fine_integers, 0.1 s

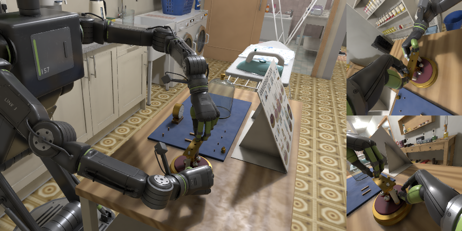R 635 -12 44, -25 80 -54, 89 41 21, 0, tips 18 38 124, 16 57 126, 6 44 75, -10 40 66, -21 39 59. L 599 67 116, 2 0 -100, -70 72 -1, 6, tips 15 -36 124, 24 -58 126, 6 -57 125, -10 -42 56, -22 -41 51. Base. Camera 814 -677 596, -34 81 -47, 91 41 6
63543,-1170,4386,-11095,-19877,-8588,0,1770,3758,12392,1609,5653,12558,607,4365,7481,-975,4007,6645,-2128,3928,5930,59918,6725,11554,-11789,28959,-68,615,1544,-3612,12375,2383,-5758,12550,556,-5697,12473,-1035,-4175,5636,-2174,-4149,5083,0,0,0

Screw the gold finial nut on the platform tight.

63366,-1203,3110,-11210,-19978,-8447,506,-107,3063,12410,1579,5669,12573,606,4375,7486,-983,4088,6597,-2107,3931,5927,60025,6763,11435,-9435,29870,-52,0,1645,-5277,11767,2153,-4690,12146,565,-5101,12174,-1022,-4303,5565,-2133,-4156,5058,-7,-1,0
